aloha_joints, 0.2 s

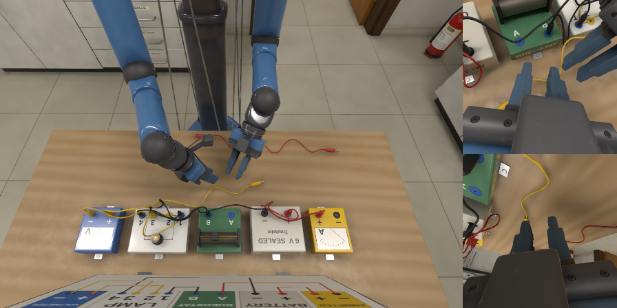R joints -21 12 94 29 -98 77, 459 47 904, -8 48 -87, -77 -58 -25, 23. L joints -4 -18 123 21 -62 -28, 459 118 931, 64 -36 -68, -49 -87 0, 23. Torso joints 731. Base. Camera 754 112 1577, -48 0 -88, -1 100 0
[-0.067, -0.320, 2.143, 0.371, -1.079, -0.496, 0.25, -0.374, 0.207, 1.640, 0.500, -1.710, 1.350, 0.25, 0.731, 0.000, 0.000, 0.000]

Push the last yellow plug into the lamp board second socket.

[0.176, -0.302, 2.110, 0.530, -1.167, -0.736, 0.25, -0.427, 0.295, 1.410, 0.655, -1.601, 1.579, 0.25, 0.731, 0.000, 0.000, 0.000]
